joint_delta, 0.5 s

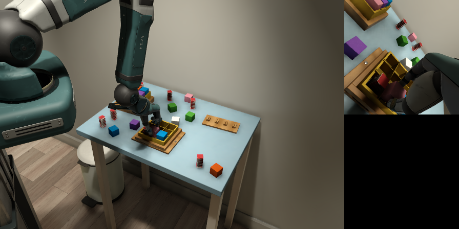R joints -22 66 128 -53 -16, 421 149 64, 10 -14 -99, 83 56 1, 14, tips 15 27 125, 15 68 126, 7 44 68. Torso joints 816. Base. Camera 103 -634 743, 36 72 -59, 90 -44 2

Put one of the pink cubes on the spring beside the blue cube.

R504512496492501486t501505499i501495499m500500500 B500500500
